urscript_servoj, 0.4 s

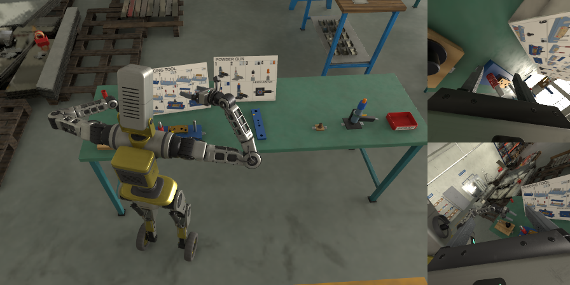R joints 25 79 28 130 -41 59 11, 289 -182 501, 37 91 -20, 83 -42 -36, 110. L joints 51 76 -65 124 88 -45 -87, 400 194 121, 32 -56 -76, 67 -43 60, 64. Torso joints 470. Base. Camera -762 -533 1518, 60 14 -79, 22 -98 -1
servoj([0.4412, 1.3849, 0.4914, 2.2675, -0.7121, 1.0277, 0.1849]) # right
rq_move(0) # right
servoj([0.8955, 1.3298, -1.1399, 2.1700, 1.5310, -0.7904, -1.5212]) # left
rq_move(106) # left
set_torso([0.470])
set_base([0.000, 0.000, 0.0000])

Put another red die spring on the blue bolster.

servoj([0.9456, 1.3642, -1.1159, 2.0945, 1.3647, -0.9278, -1.6058]) # left
set_base([0.000, 0.000, 0.0001])
